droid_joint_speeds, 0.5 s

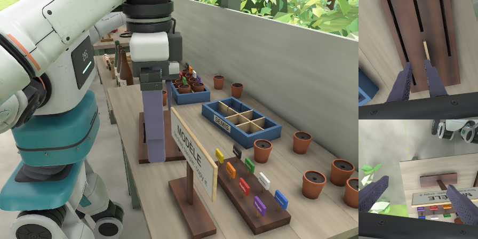R joints 142 69 -105 108 -61 115 -136, 340 -350 324, 0 0 -100, 0 100 0, 128. L joints 112 52 -113 128 -85 78 -20, 359 203 95, 3 2 -100, -100 6 -3, 28. Torso joints 371. Base. Camera 353 -748 563, 6 87 -49, 100 -8 -2

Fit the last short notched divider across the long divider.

[0.00, 0.00, 0.00, 0.00, 0.00, 0.00, 0.00, 0.00, -0.03, 0.11, -0.03, 0.14, -0.04, -0.03, 0.20, 0.78, 0.000, 0.000, 0.000, 0.000]
